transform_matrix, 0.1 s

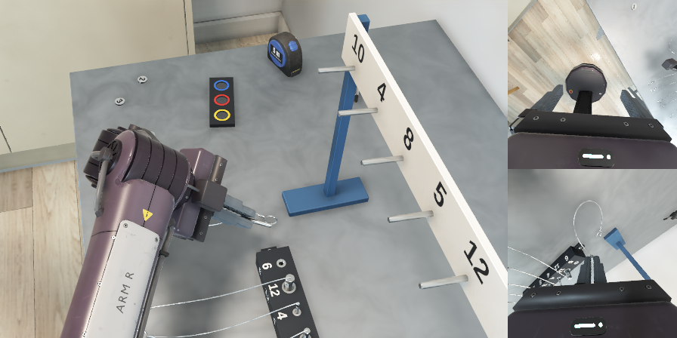R 472 -419 77, 43 -55 -71, 90 17 41, 5. L 372 -48 252, 0 0 -100, 0 -100 0, 110. Camera 54 -632 754, 57 27 -77, 45 -89 2
right matrix: 0.102 0.896 0.432 0.472 0.816 0.173 -0.552 -0.419 -0.569 0.409 -0.713 0.077; gripper: 0.005
left matrix: 1.000 -0.001 -0.003 0.372 -0.001 -1.000 0.002 -0.048 -0.003 -0.002 -1.000 0.252; gripper: 0.110

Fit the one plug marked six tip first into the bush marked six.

right matrix: 0.440 0.785 0.436 0.469 0.818 -0.150 -0.556 -0.427 -0.371 0.602 -0.707 0.088; gripper: 0.000
left matrix: 1.000 -0.001 -0.002 0.373 -0.001 -1.000 0.002 -0.048 -0.002 -0.002 -1.000 0.252
